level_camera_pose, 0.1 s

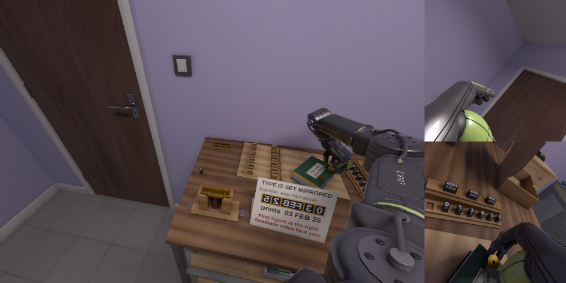R 488 500 502, 0 100 -1, 74 -1 -67, 17, tips 15 32 124, 24 64 126, 5 64 125, -10 41 57, -21 41 52. L -493 80 -25, 14 -12 98, 92 38 -8, 96, tips 15 12 123, 21 -106 124, 4 -106 125, -13 -107 122, -28 -104 102. Base. Head -33 36. Camera 573, 0 59 81, 100 0 0
R622625376500600499574499433017t500500500i500500500m500500500r500500500l500500500 L377520244514488598592538492096t500500500i500500500m500500500r500500500l500500500 B500500500 E500500

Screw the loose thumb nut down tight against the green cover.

R622625376501600499587499450022t500496500i500503500m500503500r500500501l500499501 E501500
